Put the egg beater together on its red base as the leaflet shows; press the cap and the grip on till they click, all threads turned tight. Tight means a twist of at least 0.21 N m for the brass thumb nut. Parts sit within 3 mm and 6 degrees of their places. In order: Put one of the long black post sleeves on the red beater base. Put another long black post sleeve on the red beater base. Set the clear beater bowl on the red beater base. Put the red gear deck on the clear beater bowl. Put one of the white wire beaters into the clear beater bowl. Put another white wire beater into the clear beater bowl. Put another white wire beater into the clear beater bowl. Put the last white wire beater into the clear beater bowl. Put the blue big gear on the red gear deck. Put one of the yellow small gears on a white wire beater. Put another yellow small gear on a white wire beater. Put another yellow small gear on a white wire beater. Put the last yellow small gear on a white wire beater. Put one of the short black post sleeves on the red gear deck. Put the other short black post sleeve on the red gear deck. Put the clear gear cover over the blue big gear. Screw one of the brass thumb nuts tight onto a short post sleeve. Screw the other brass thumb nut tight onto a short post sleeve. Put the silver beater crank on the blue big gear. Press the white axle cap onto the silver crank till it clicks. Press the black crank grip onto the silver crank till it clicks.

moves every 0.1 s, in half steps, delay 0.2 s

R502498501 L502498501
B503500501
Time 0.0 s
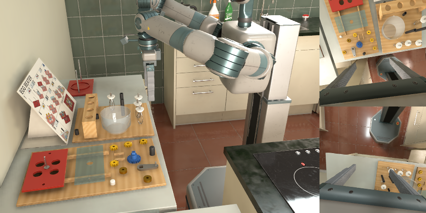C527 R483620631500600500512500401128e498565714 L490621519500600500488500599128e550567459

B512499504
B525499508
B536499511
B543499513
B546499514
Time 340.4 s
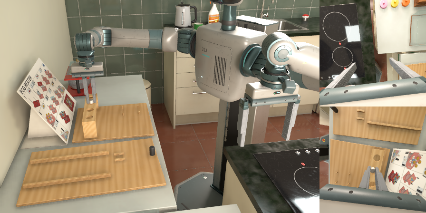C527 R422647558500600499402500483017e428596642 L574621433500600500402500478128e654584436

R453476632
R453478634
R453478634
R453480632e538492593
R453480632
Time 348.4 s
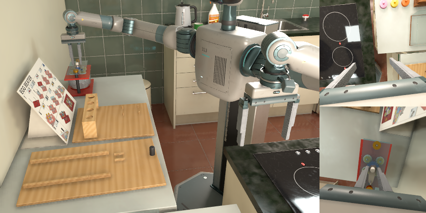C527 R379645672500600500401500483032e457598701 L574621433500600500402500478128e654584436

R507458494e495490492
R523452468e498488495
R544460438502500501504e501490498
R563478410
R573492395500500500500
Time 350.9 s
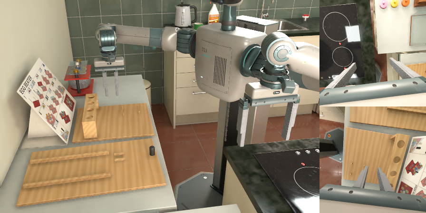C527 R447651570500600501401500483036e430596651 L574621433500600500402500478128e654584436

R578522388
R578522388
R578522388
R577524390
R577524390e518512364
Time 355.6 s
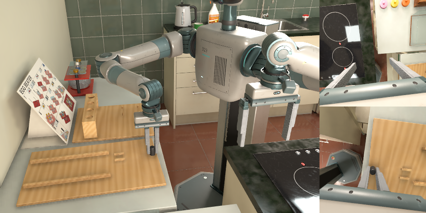C527 R491677503500600500401500483021e442610573 L574621433500600500402500478128e654584436

R437456607
R432458616
R431458617
R431460617e464472625
R429462617e469472631
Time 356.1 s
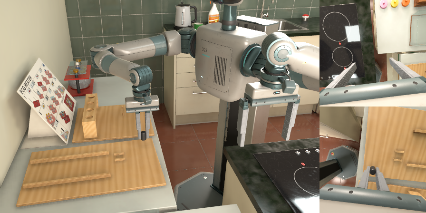C527 R480669522500600499401500483021e432605596 L574621433500600500402500478128e654584436

R429462619e477472637
R429464619
R429462619
R430466619
R430466619
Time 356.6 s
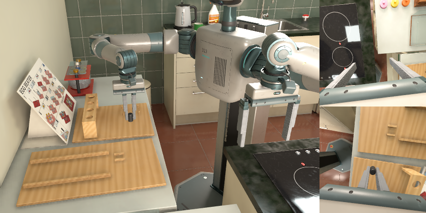C527 R463660549500600499401500483021e427600626 L574621433500600500402500478128e654585436

R430466619
R429466619e527484636
R429468619e534482632
R429468619
R430470619
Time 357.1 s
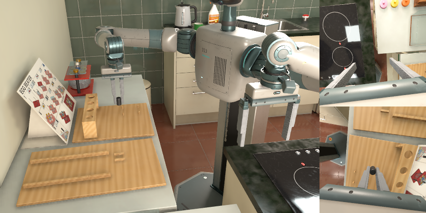C527 R449654571501600499401501483021e432597657 L574621433500600500402500478128e654584436

R430468619
R430468619
R429468619
R429470619
R429470619
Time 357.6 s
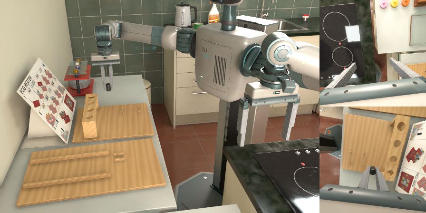C527 R433647599501600499401501483021e443596682 L574621433500600500402500478128e654584436

R429472619
R430472619
R429474619
R429474619
R429474619
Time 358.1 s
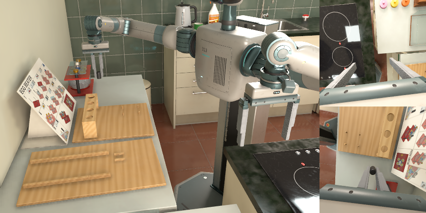C527 R418641622501600499401501483021e454597698 L574621433500600500402500478128e654584436

R430474619
R430476619
R430478619
R429480619
R429482619
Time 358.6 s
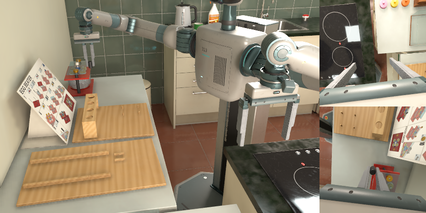C527 R403636647501600499401501483021e460597704 L574621433500600500402500478128e654584436

R429484619
R429488619504500501500
R429492617
R431498611
R443502592e477490475
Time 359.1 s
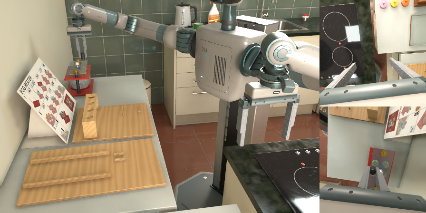C527 R387633673501600499401501483021e459596704 L574621433500600500402500478128e654584436

R458504568e482490479
R477502539
R489500517
hold
hold
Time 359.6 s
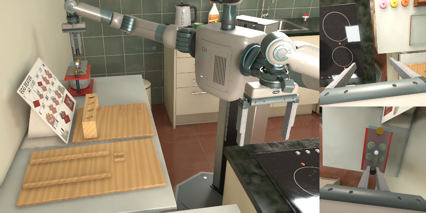C527 R377634689501600500401501483021e456595700 L574621433500600500402500478128e654584436

hold
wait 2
R503496497
R504496495
hold
hold
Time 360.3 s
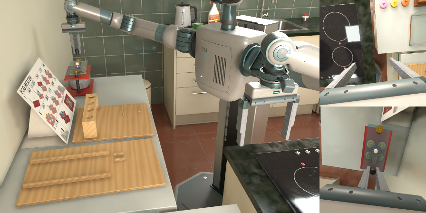C527 R377634689500600500401500483021e456595700 L574621433500600500402500478128e654584436

hold
R503510492
R502522484
R502530482
R501528485
R503526492
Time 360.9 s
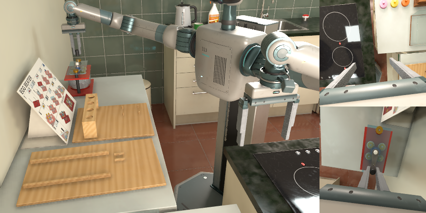C527 R377637687500600500401500483021e457596701 L574621433500600500402500478128e654584436

R503520497
R502512501
hold
R502508501498500499500
hold
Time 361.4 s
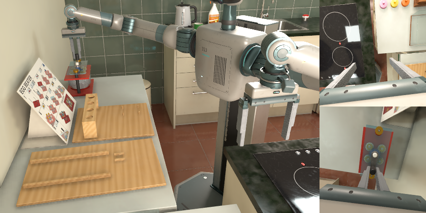C527 R377640686500600500401500483021e457596701 L574621433500600500402500478128e654584436

hold
hold
R503498503
R503492503
R503498503
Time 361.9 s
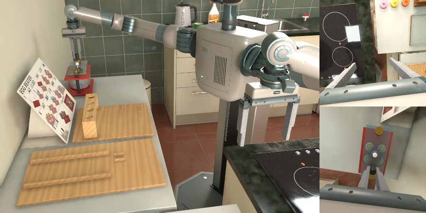C527 R377640686500600500401500483021e457596701 L574621433500600500402500478128e653584436

R504506501
R504508501
hold
hold
hold
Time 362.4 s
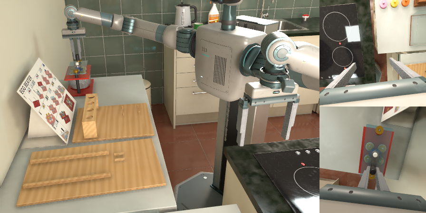C527 R377641686501600499401500483021e458597702 L574621433500600500402500478128e654584436

R502504501
R503510499
R503514499
R503516499
R502518501
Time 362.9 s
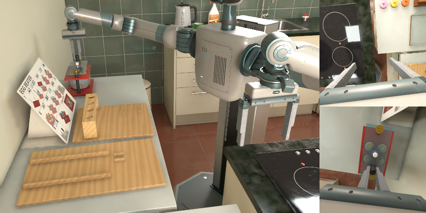C527 R377644686500600499401500483021e458597702 L574621433500600500402500478128e654584436

R502518501
R502520501
R502524501
hold
R502524501
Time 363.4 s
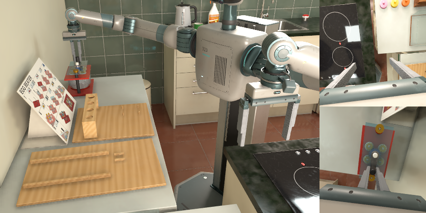C527 R377645686499600499401499483021e458597703 L575621433500600500402500478128e654584436

hold
hold
hold
R501512503
R501502503
R502494501
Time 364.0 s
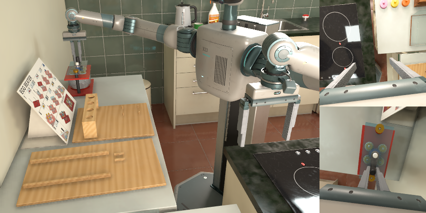C527 R377645686499600499401499483021e458597702 L575621433500600500402500478128e653584436

R502486501
R502484501
hold
hold
hold
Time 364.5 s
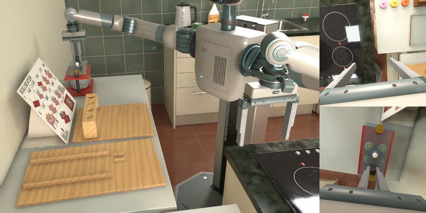C527 R377644686501600500401500483021e458597702 L574621433500600500402500478128e654584436

hold
hold
R504492501
hold
hold
R504494501
